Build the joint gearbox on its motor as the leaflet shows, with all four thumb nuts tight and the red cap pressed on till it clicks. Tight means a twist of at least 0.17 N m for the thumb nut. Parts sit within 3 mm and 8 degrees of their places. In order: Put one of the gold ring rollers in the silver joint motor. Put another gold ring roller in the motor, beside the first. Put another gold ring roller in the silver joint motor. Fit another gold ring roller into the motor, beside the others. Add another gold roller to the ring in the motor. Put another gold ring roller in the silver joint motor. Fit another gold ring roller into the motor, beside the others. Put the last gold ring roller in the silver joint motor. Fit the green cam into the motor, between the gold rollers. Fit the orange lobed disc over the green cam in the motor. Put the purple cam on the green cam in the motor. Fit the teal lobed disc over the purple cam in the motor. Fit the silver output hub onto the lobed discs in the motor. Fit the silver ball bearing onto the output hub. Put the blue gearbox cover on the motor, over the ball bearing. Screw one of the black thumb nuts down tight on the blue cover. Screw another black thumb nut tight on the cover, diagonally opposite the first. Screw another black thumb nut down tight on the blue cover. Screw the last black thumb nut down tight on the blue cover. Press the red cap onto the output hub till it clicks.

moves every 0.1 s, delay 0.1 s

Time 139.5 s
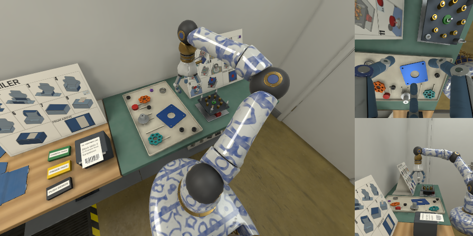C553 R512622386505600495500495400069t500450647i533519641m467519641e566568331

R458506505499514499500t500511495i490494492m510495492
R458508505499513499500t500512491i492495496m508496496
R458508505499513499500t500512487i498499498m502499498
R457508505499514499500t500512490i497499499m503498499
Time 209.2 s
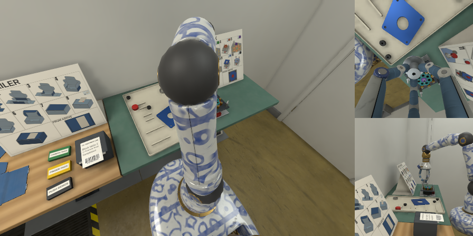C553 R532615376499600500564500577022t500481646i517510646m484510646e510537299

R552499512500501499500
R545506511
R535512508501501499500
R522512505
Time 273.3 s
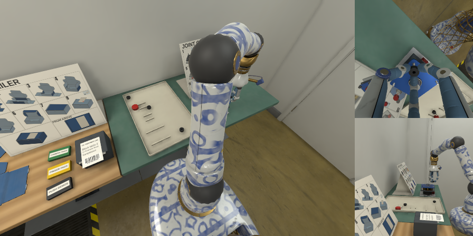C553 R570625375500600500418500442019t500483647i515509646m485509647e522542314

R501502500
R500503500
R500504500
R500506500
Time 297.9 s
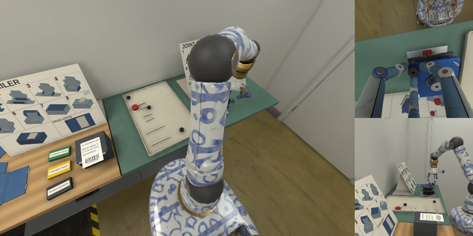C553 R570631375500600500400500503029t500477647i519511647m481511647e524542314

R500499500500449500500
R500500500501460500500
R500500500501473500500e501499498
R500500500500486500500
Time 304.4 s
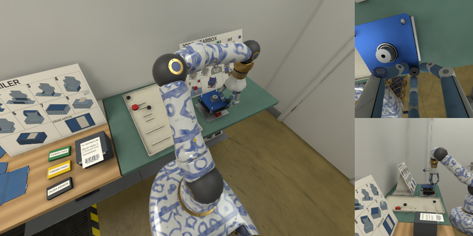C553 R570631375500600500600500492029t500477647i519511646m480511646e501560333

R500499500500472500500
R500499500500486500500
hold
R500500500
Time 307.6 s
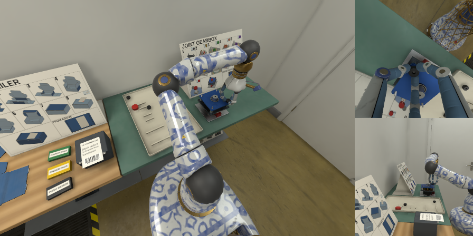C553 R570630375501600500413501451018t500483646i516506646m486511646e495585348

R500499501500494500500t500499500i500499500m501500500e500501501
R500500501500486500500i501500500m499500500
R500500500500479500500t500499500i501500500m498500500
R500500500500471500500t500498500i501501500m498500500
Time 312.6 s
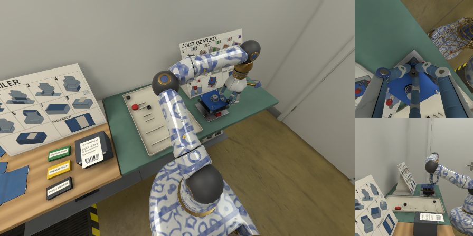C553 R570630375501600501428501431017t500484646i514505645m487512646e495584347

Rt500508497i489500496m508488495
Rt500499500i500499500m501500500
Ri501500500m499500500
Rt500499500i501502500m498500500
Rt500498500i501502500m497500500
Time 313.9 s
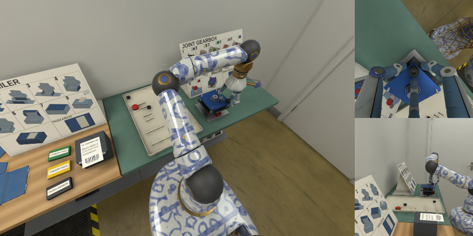C553 R570629375501600501428501431036t500474647i523512647m477513646e495583347

R493475497500494500500
R484475492500488501500
R472484485500483501500
R462492480499478500500e465482469
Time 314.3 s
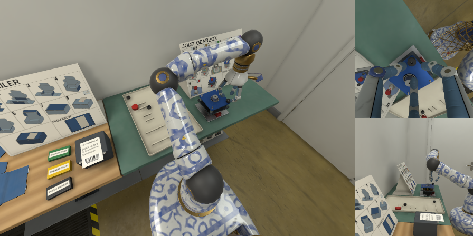C553 R565620373500600501437501422037t500474647i523513647m477513646e489576340

R457498478499475500500e461482462
R456502477499473500500e462488461
R456505477499471500500e463494460
R456510477499470500500e466498459
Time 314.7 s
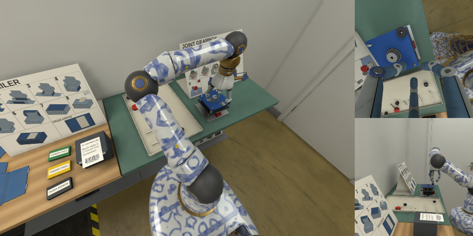C553 R549620364500600501466501406037t500474647i523513647m477513646e477572328

R457516477499470501500e468500458
R460521479499471501500
R462524480499471500500
R462526481499473500500
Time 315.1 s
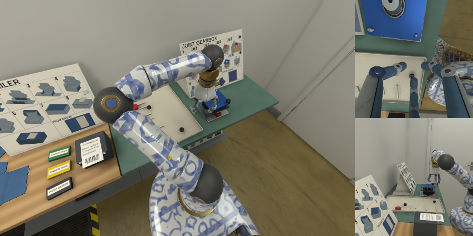C553 R528628354500600501516501401037t500474647i523513647m477513646e460572305

R463526481499476500500
R469526484500480500500
R477525488500485501500
R487521492499490501500
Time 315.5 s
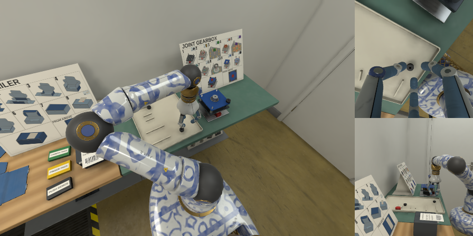C553 R513640346500600501548500412037t500474647i523513647m477513646e453575290

R493515496499494500500
R497508499500497500500
R500503500
hold
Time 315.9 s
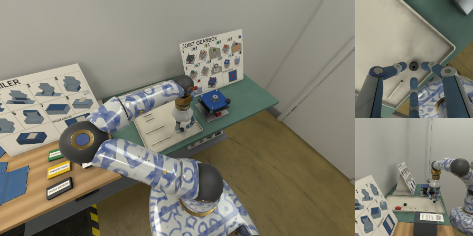C553 R510646345500600500556500417037t500474647i523513647m477513646e452576288

hold
R500500500
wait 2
R500500500500485500500t500503500i498499500m502499500e503495499
R500501500500471500500t500503499i496498499m504498499
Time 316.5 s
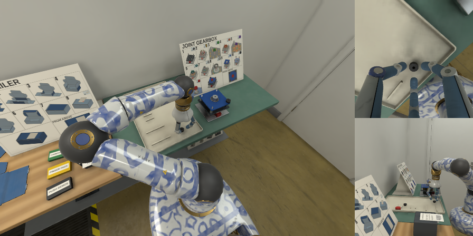C553 R510646345500600500558500418037t500474647i523513647m477513646e452576288

R500502500500466500500t500512495i485491493m515491493
R500501500500465500500t500501500i499499500m500499500
R500501500500466500500t500508497i490494496m509494496
R501501500500468500500t500496503i506503504m495503504
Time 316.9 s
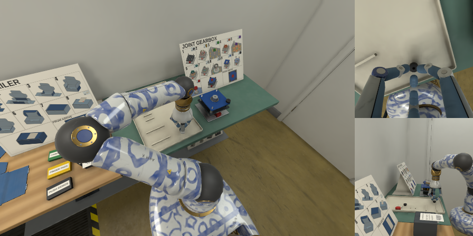C553 R510647345500600500593500463020t500481645i515508644m484509644e458567285

R500502500500480500500
R500503500500493500500i506504503
R500505500m497502501
R500507500t500499500i501501500
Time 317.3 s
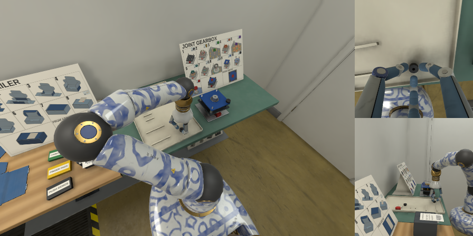C553 R511648345500600500598500481028t500478647i519511647m481511647e460564285

R500506500
R500505500e497504502
hold
hold
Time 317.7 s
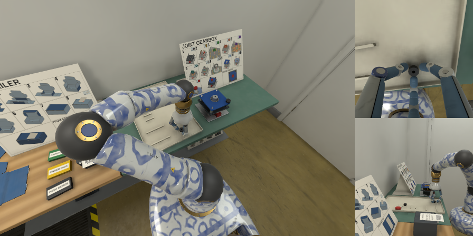C553 R510650345500600500598500480029t500477647i519511647m480511647e459565286

hold
Rt500505500i495497500m505497500
hold
Rt500505500i495497500m505497500
Rt500501500m501499500
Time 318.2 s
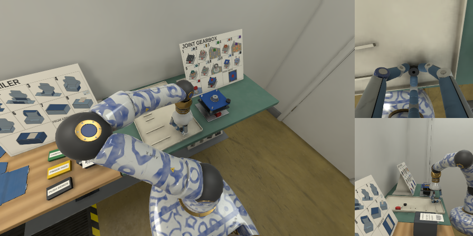C553 R510650345500600500598500480022t500481647i516509647m484509647e459565286

Rt500504498i495497497m505497497
Rt500507497i491495495m509495495
Rt500510495i489493493m512493493
Rt500509496i489494494
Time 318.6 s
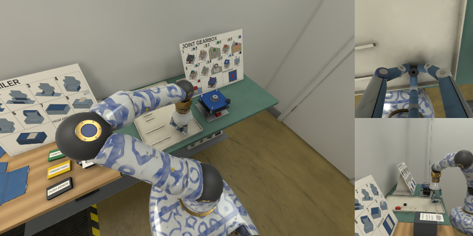C553 R510650345500600500598500480019t500482647i515509646m484508646e459565286

Ri490494495
Rm511495495
R500496500
R501491500
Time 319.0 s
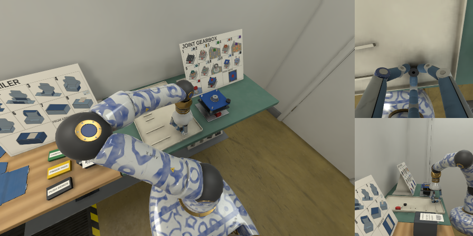C553 R510650345500600500598500480019t500482646i514509646m485508646e459565286

R502483502500491500500
R503476505500474500500
R505475509500461500500
R509480512500456500500
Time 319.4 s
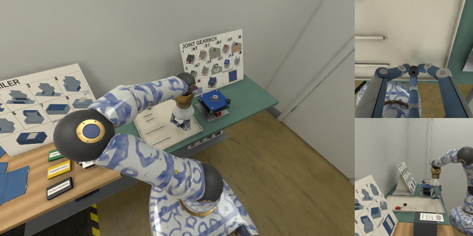C553 R512642346500600500600500507019t500482646i514509646m485508646e463561284

R510485515500455500500
R511487517500454500500
R511489517500453500500
R510490516500453500500
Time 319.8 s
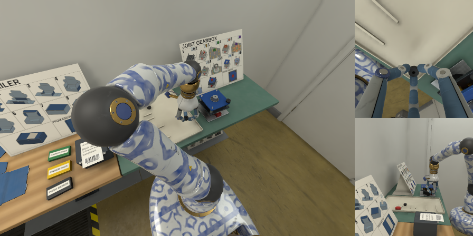C553 R517635354499600500566501575019t500482646i514509646m485508646e482545286

R510490515500453499500e535482507
R510490515500453499500e535485507
R510491516500453500500e537487506
R509491515500454500500e535490507
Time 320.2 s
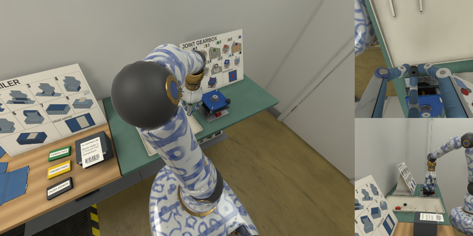C553 R521631360500600499500501600019t500482646i514509646m485508646e498538289

R509491514501454500500i491493495e529492507
R509491514501454500500e521495508
R509491514500453500500e514499510
R509492514500454500500e509501511
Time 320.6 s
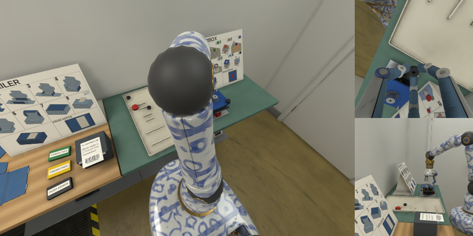C553 R525627366500600500442500581019t500482646i515508646m485509646e506536291

R509492514500454500500e506501511
R509491515500454500500e504502512
R510492516501454500500e503503513
R511493516501453500500
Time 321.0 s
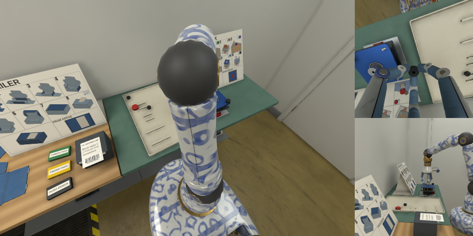C553 R530623373500600500401500515019t500482646i515508646m485509646e509537298

R511494517500453500500
R512495518500453500500
R512499519501454500500
R512503518501454500500e502507519
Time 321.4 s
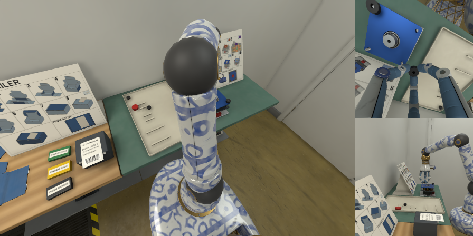C553 R535621381500600500415500448019t500482646i515508646m485509646e511539306

R511507516500458500500
R507509511500469500500
R504507506501482500500
R501503502501492500500
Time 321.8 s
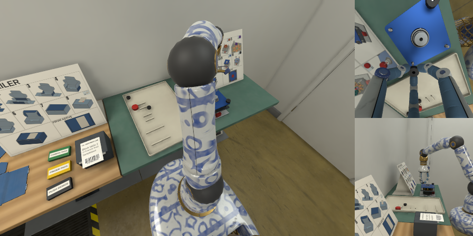C553 R538624386500600500449500414019t500482646i515508646m485509646e512542312

hold
hold
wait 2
R501500500
hold
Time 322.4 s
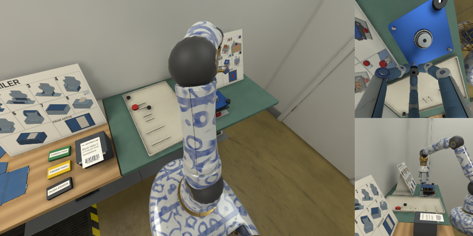C553 R538624386500600500450500413019t500482646i515508646m485509646e513542312

R500500500
hold
R500500500500501500500
R500501500500505500500
R500503500500508500500
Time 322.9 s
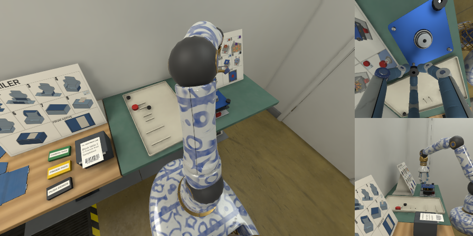C553 R538625386500600500449500414019t500482646i515508646m485509646e512542312

R500503500500506500500
R500502500
R500503500
R500505500
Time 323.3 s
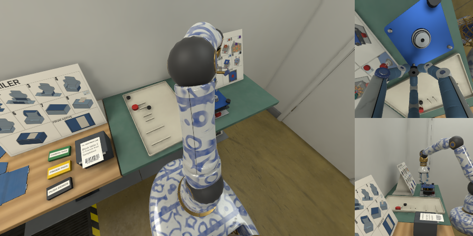C553 R538626386500600500443500418019t500482646i515508646m485509646e512542313

R500507500
R500507500
R500504500
hold
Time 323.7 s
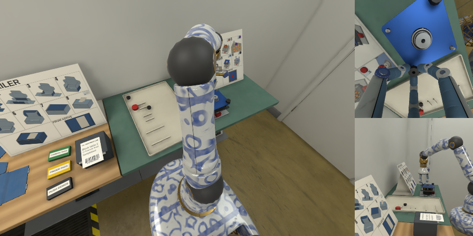C553 R538629386500600500443500418019t500482646i515508646m485509646e512543313

R500500500
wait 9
R500501500
R500501500500502500500
R500501500500508500500
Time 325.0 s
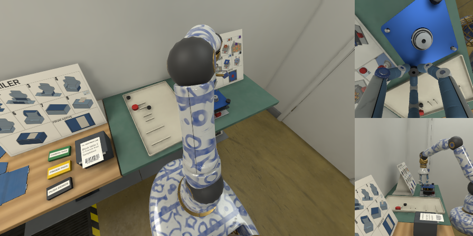C553 R538629386500600500442500418019t500483646i515508646m485509646e512543313

R500501500500517500500
R500501499500533499500
R500500499500547499500
R500500500500553500500
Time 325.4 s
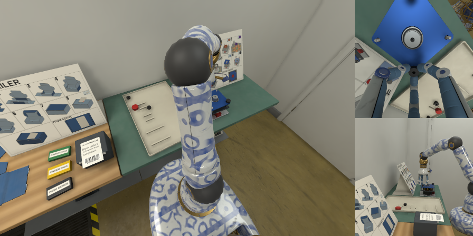C553 R538630386501600501416501445019t500482646i515508646m485509646e510543314

R500500500500553500500e487506504
R500500500500553500500
R501500500500554500500t500509496i490495495m510492495e484507505
R501500500500554500500
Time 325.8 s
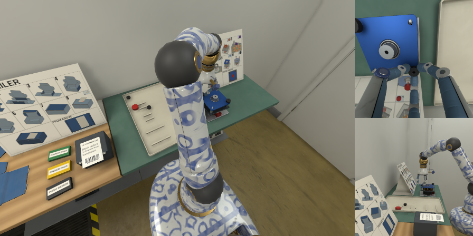C553 R538629386500600501405500532019t500483646i515508646m485510646e503546316

R500500500500554500500e483510506
R500500500500553500500
R500500500500554500500e482512508
R501500500500554500500
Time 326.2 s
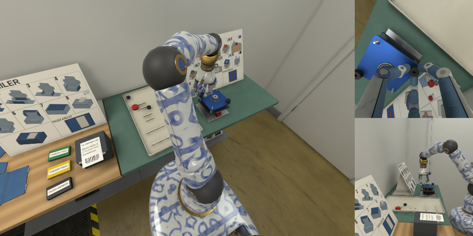C553 R538629386500600500460500591019t500483646i515508646m485509647e496550318

R501500500500554500500e482514509
R500500499500554500500
R500500500500554500500e483517509
R501500500500554500500
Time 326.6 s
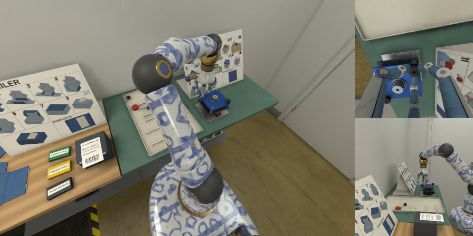C553 R538630386500600500530500595019t500483646i516508646m485509647e490555321

R500500500500553500500e485518510
R501500500500553500500i488495495m509493495
R501500500500554500500e487519510
R501500499500554500500
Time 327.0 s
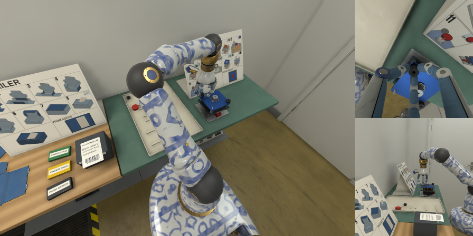C553 R538630386500600500594500534019t500483646i515509646m485508647e482565327

R500500499500554500500e490520509
R500500499500554500500
R501500500500554500500e492520509
R501500499500554500500
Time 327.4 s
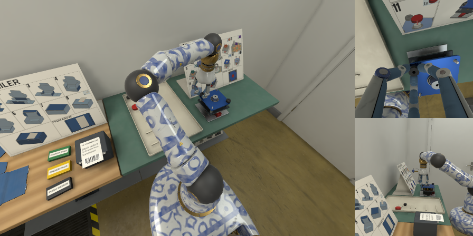C553 R538629386500600500589500454019t500483646i515509647m485508647e479573331

R500500499500554500500e494519509
R500500499500555500500
R500500500500555500500e496518509
R500500500500553500500e498510505
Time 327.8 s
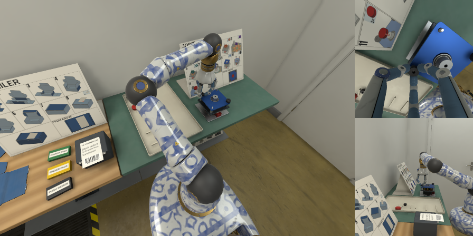C553 R538629386500600501527501404019t500482646i515509647m485508647e476581334

R500500500500554500500
R500500499500554500500i490494495
R500500500500551500500
R500500500500541500500
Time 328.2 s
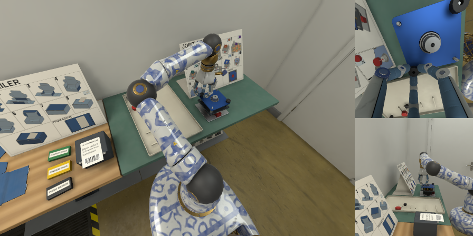C553 R538629386500600501458501409019t500482646i514509646m484508647e476584335

R501500500500528500500
R500500500500515500500
hold
hold
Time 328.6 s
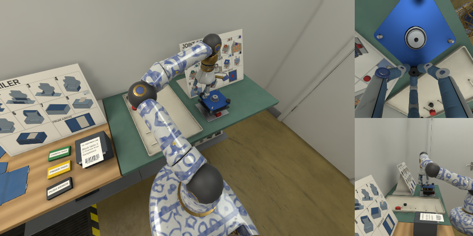C553 R538629386500600501428501430019t500483646i514509646m484508647e475587337

R500500500500497500500t500507497i493495496m508496496
R501500500500493500500t500502499i498498499m503499499
R501500500500486500500t500499500i501500500m499500500e501498500
R500500500500478500500t500498500i501500500m499501500
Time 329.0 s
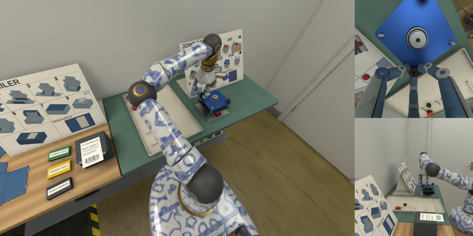C553 R538629386500600501437501423021t500482646i515510647m483509647e476586337

R500500500500465500500t500498500i502500500m499501500
R500500500500453500500t500497500i502501500m499502500e502487494
R500500500500447500500i503501500m498502500
R500500500500446500500
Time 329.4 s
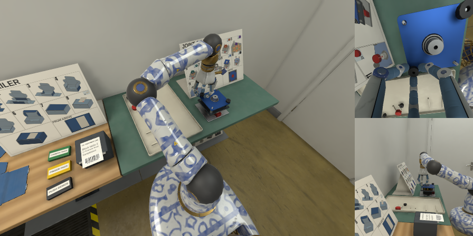C553 R538630386500600501496501400026t500479646i517510647m482510647e477580334

R500499499500446500500i502501500e503483492
R500499500500446499500
R500500500500446499500t500499500
R500500500500446500500e507483491
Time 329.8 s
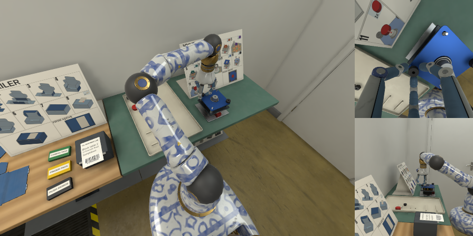C553 R538630386500600500571500429028t500478646i519511647m480511647e479572330

R500499500500447500500
R500499500500447500500
R500499499500446500500e510482491
R500500500500446500500
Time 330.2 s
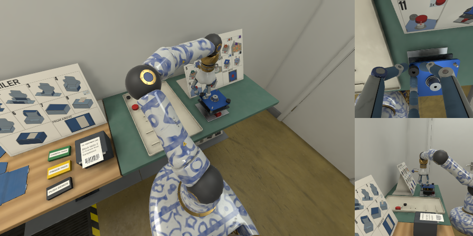C553 R538630386500600501600500503029t500477646i519511647m480511647e483564326

R500500500500446500500
R501499500500446500500e514483491
R501499500500447500500
R500500500500446500500
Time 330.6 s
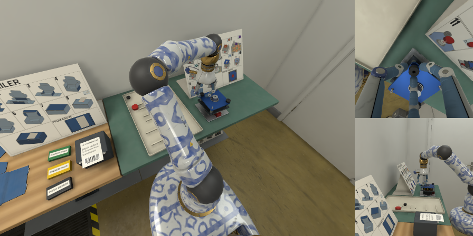C553 R538630386500600500566500575029t500477646i519511647m480511647e489556322

R500500500500446500500e515485491
R500499500500447500500
R500499500500447500500
R500499500500447500500e516488493
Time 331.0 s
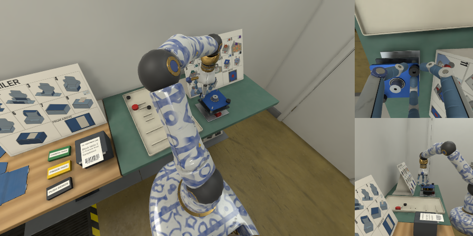C553 R538630386500600500490500600029t500477646i519511647m480511647e497550318

R500500500500447500500
R499500500500446500500
R500499500500446500500e514492494
R500499500500447500500
